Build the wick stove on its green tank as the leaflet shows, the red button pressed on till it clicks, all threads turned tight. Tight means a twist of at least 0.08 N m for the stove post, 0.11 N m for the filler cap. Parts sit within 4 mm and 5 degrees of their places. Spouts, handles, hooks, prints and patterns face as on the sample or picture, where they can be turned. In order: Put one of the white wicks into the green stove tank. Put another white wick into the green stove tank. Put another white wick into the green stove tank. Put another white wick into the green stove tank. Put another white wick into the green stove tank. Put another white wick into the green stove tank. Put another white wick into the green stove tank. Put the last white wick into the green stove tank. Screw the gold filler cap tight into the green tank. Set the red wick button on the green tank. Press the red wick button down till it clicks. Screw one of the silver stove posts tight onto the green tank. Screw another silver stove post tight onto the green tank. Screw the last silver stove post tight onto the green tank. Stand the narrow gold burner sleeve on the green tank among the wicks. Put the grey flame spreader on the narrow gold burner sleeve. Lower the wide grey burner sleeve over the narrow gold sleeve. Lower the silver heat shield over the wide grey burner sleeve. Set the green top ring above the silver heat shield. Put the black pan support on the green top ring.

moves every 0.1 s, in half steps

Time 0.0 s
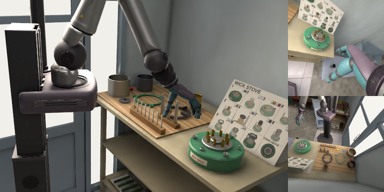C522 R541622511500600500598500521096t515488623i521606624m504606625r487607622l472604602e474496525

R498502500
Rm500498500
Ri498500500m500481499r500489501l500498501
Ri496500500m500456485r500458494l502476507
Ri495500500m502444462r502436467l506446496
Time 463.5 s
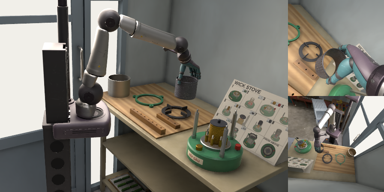C522 R565629630500600500569500572096t516484621i521610621m504607625r488604622l472602604e465553590

R551466363498520500500
R551466361498522500500
R549466363500522500500
R549466363500522500500
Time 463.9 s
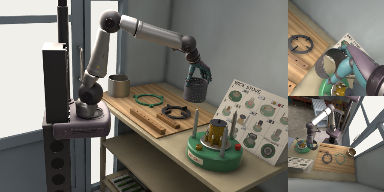C522 R573624609500600500577500564096t516484621i521610621m504607625r488604622l472602604e468554587

R549466363500520500500
R551466363500520500500
R551466363500520500500
R551470363500520500500
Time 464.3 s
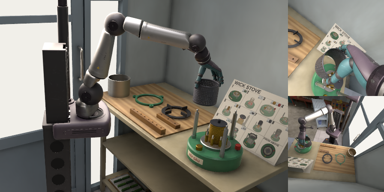C522 R580619590500600500583500556096t516484621i521610621m504607625r488604622l472602604e474556583

R551478363498522500500
R548492367498520500500
R541516386498520500500
R532538410500516500500
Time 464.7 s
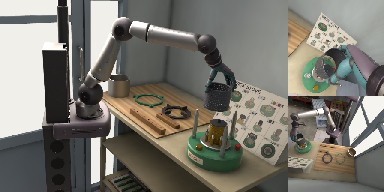C522 R590616566500600500589500546096t516484621i521610621m504607625r488604622l472602604e482560577

R519550443500512500500
R510548469500508500500t497511502i499486504m502488501r501496501
R503534486
hold
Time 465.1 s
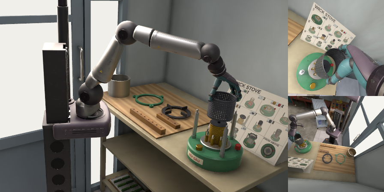C522 R592623559499600500591501540096t516484621i521610621m504607625r488603622l472602604e486562574

hold
hold
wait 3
R497500504
R497502506
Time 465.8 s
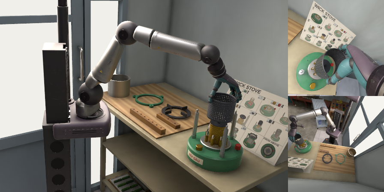C522 R592624559499600500592501540096t516484621i521610621m505607625r488603622l472602604e486563574

hold
hold
hold
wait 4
R496510497
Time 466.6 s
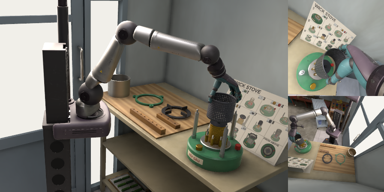C522 R592624560499600500592501540096t516484621i521610621m505607625r488603622l472602604e486562575

R497522495
R497538495
R498548498
R498556500
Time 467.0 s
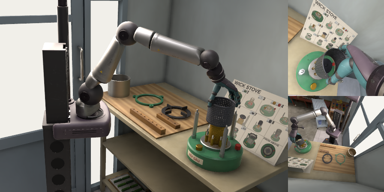C522 R592629559499600500592501540096t516484621i521610621m505607625r488603622l472602604e487563574

R498562500
R498564500
R496562499
R496550499
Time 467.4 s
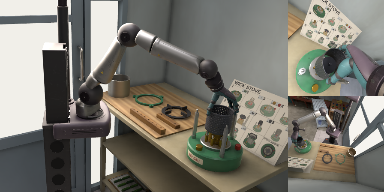C522 R592640559499600500592501540096t516484621i521610621m505607625r488603622l472602604e488564572

R498534500
R498520502
hold
hold
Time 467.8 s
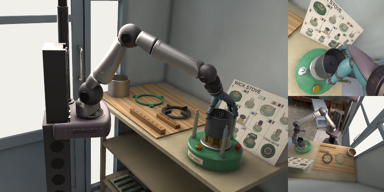C522 R592643559499600500592501540096t516484621i521610621m505607625r488603622l472602604e489565572

hold
hold
R498502500
R500504500
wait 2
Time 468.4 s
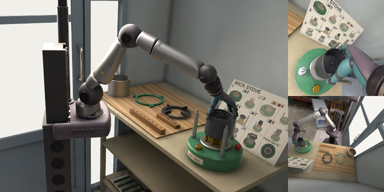C522 R593644559499600500592501540096t516484621i521610621m505607625r488603622l472602604e490565572

hold
Ri499486504m500488501r500498501
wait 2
R498502502
R498506502
R498512502
R498516500
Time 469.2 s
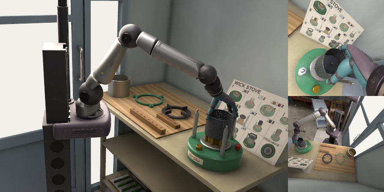C522 R593644559499600500592501540096t516484621i521610621m504607625r488604623l472602604e490565572

R496516499
R496516499500502498500
R498516502
R498516502
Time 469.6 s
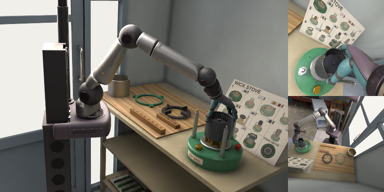C522 R592647559500600500592500540096t516484621i521610621m504607625r488604623l472602604e490565571

R498516502
R498516500
R498516500
R498514502
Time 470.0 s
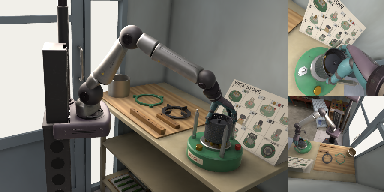C522 R593649559500600500592500539096t516484621i521610621m504607625r488604623l472602604e491566571

R498514502
R498514502
R498516500
R498516500
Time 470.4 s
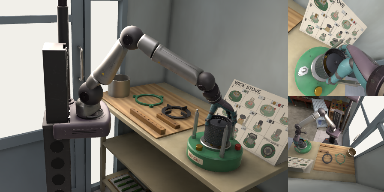C522 R593652559500600500592500539096t516484621i521610621m504607625r488604623l472602604e491566570

R498516500
R498516500
R498514500
hold
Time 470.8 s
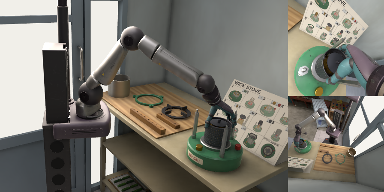C522 R593654559500600500592500539096t516484620i521610621m504607625r488604623l472602604e492567570

hold
R498504500t497510502i499487504m501489501r501499500
Rt499504501i500494502m501495501
Rt500499500i500501500m500501500r500501500
R496500499t500498499i500502499m500503499r500503499l500503498
R496488499t499496498i500504497m500505497r500504498l500505497
R496472499t500494496i499505496m500506495r500507496l501508495
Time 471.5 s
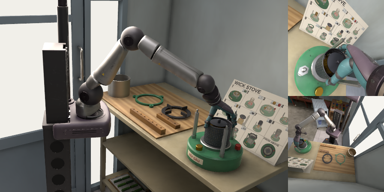C522 R593654559500600500592500539096t516481619i522613620m504610624r488606622l472604602e492567570

R498450500t500494496i499506495m500508494r500508495l500508494
R498436502t500498499i500502499m500505496r500509495
R498442502l500504497
R498456502r500504498
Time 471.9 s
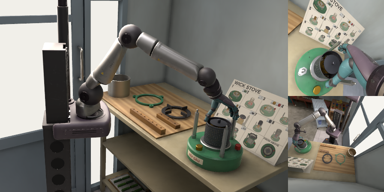C522 R593645559500600500592500539096t515476617i521617617m504617619r488616616l472610598e489565571

hold
R498488500l500503498
hold
hold
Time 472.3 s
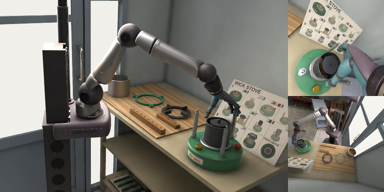C522 R593642559500600500592500539096t515477617i521616618m504617619r488618615l472613596e489565572

hold
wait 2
Rt500502501i501497502m500498501r500492502l499501500
Rt500506504i501494505m501495504r499464502l501480510
Rt500509505i502495504m502491505r501429477l504443505
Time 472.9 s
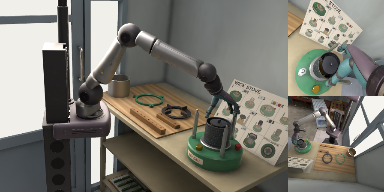C522 R592642559500600500592500539096t515479619i522614620m504616620r487606618l472610598e489564572

Rt500511505i502491505m502491506r502435456l507429478
Rt500506502i501493503r503461451l505448455
Rt500503501r501490471
Rm500499500l500499482
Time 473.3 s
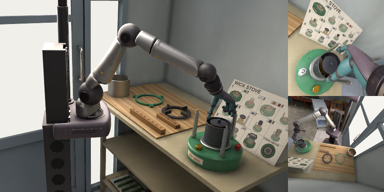C522 R592642559500600500592500539096t515488623i524606624m506607626r490540570l478538565e489564572

Rr500500497l500500495
R497494504500498498500t500517501i500488501m500488499r500500498l501500497
R496480509500494498500m500488500l501500498
R492468531501490496500t500515501i500487500m500488500
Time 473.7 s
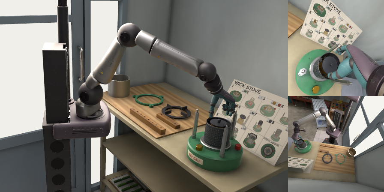C522 R592641560501600500592499540081t515500624i524596626m506597625r490540566l479539560e488564572

R486466562501484494500t500512500i500489500m500487500
R479476596503478493500t500515500i500488500m500488500
R475490619503472493500t500514500i500488500m500488500
R470502633505470493500t500511500i500488500m500488500
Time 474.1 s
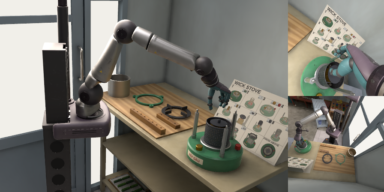C522 R590637572504600502587496550051t515516624i524582625m506583625r490540566l479539560e484561575

R467508640506468491500t500509500i500488500m500488500
R462512641506468491500t500508500i500488500m500488500
R458510641508468491500t500508500i500490500m500489500
R453512638507468493500t500503499i500497499m500498499r500500499
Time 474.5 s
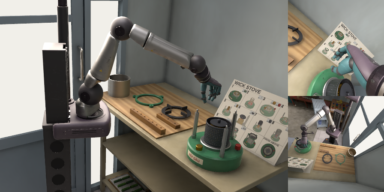C522 R585638594508600505577490564027t515526625i524568625m506569625r490540566l479539560e480559578

R449512637507468493500t500502500i500497500m500496500r500501500
R445512636507470493500t500504499i500497500m500497500
R442512633507470493500t501512497i499493499m500493498r500500497l500500498
R438512631509468494500t500502500i500499500m500499500r500499500l500500499e484492519
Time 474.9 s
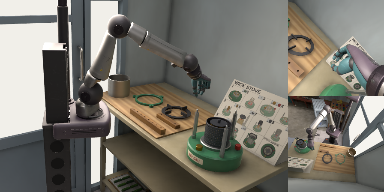C522 R576640619510599511563485576013t516534623i523562625m506563624r490540565l479539559e477557580

R434512630509468494500t500506499i500497499m500497499r500500499l500500499e488492518
R431512625509468494500t499494502i501503501m500502502r500500502l500500501
R425512624509468494500m500501501
R421514621511468496500r500500501
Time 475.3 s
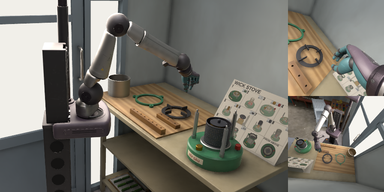C522 R565642639511598518548479585018t515531624i524564625m506564625r490540566l478539559e475556583

R418514619511468496500
R414512616511468496500
R411512613511468496500
R407512610511470496500
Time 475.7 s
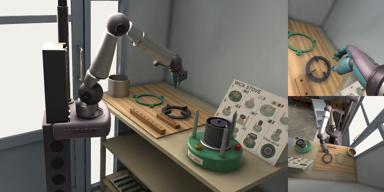C522 R552644658510596525531473591020t515530624i524564626m506564625r490540566l478539559e475556584

R404512608511470496500
R400512605511468498500
R399512603511468498500
R395512600511468498500
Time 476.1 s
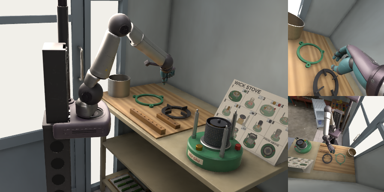C522 R537646676506595532515468593020t515530624i524564626m506564625r490540566l478539559e477557585

R393512597511468498500
R390512593510468500500
R387512590512468500500
R385512588512470500500
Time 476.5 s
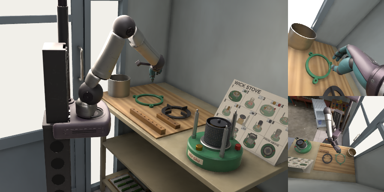C522 R522647689501593537501463593020t515530624i524564626m506564625r490540566l478539559e482559587

R384512585512468500500e538520524
R382512581510468502500
R378512580510468502500
R379512576512468502500
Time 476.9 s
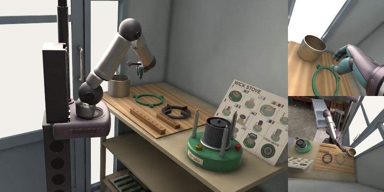C522 R501649705493590542483457589020t515530624i524564626m506564625r490540566l478539559e489562591

R378512574512470502500
R385520567512470502500
R394532561509472504500
R420542546507476503500
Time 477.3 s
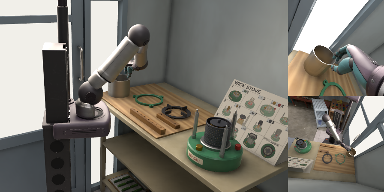C522 R484652715485588545471453583020t515530624i524564626m506564625r490540566l478539559e498569598

R448544529506484503500
R473538513504490501500
hold
hold
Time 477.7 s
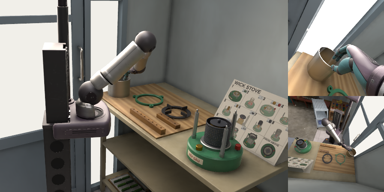C522 R478658719481587546465450580020t515530624i524564626m506564625r490540566l478539559e506577603

hold
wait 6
R499502494
hold
hold
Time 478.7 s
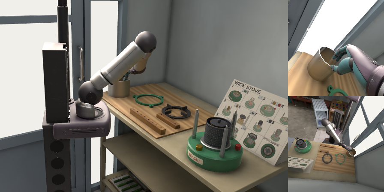C522 R478658719481587546465450580020t515530624i524564626m506564625r490540566l478539559e507577603

hold
hold
R499510496e501502504
R497522495e511512504
R495536493
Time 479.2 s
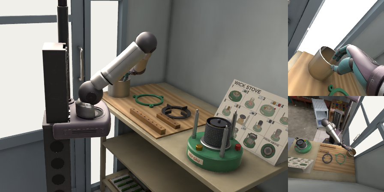C522 R478660718481587546465450580020t515530624i524564626m506564625r490540566l478539559e507578603

R495544493502500502500
R497538493
R497528495
R496516497
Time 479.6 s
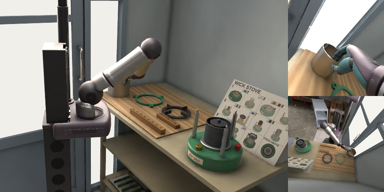C522 R478665718480586546466450579020t515530624i524564626m506564625r490540566l478539559e513584603

hold
hold
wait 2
Rt500506500i500494500m500495500
hold
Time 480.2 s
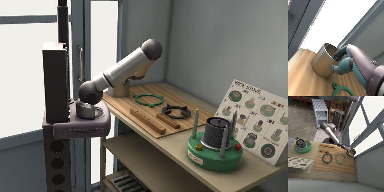C522 R477666718480586546466450579018t515530625i524564626m506563625r490540566l478539559e514585603

Rt500506500i500494500m500495500
Rt500505500i500494500m500495500
Rt500505500i500494500m500495500
Rt500505500i500493500m500495500
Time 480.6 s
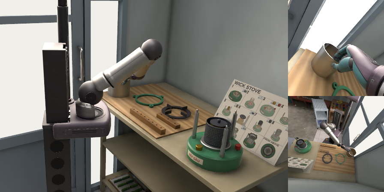C522 R477666718480586546466450579004t515537625i524556626m506557626r490540566l478539559e514585603

Ri499499499m500494500
Rt500505498i499495498m500498499
Rt501513495i498492496m500495496r500500498l501500498
Rt502520492i497489496m499492495r500500497
